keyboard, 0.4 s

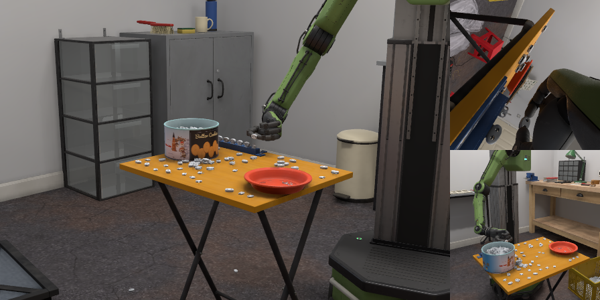R 89 386 1738, -77 8 -63, 64 4 -77, 8, tips 18 30 107, 18 62 108, 7 44 69, -10 41 62. Base. Camera 444, 0 24 97, 100 -1 0

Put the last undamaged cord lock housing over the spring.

> f9 e2 j1 x3
